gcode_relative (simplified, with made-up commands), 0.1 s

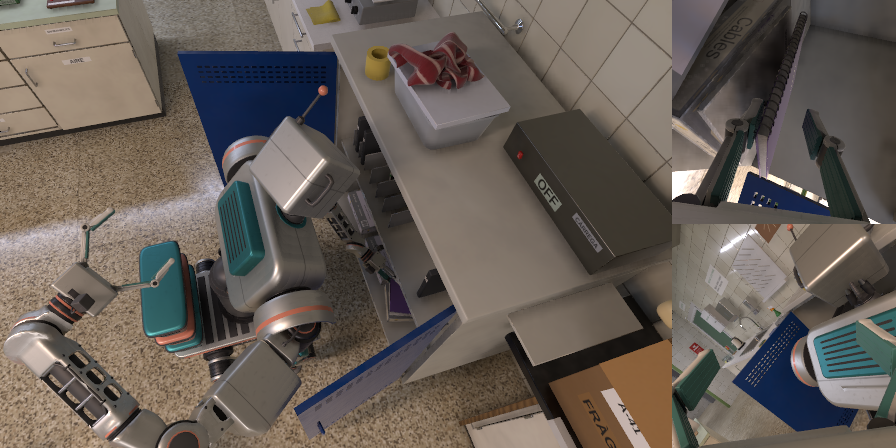R -89 -84 1042, 77 63 3, 55 -64 -54, 144. L 677 -27 124, 56 -76 -34, 20 -27 94, 47. Camera 159 -598 1792, 17 49 -86, 96 -29 3

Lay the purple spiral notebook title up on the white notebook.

T2 G91 G1 X-0.2 Y-2.2 Z-3.5 A3.5 B2.0 C0.2 S68.0
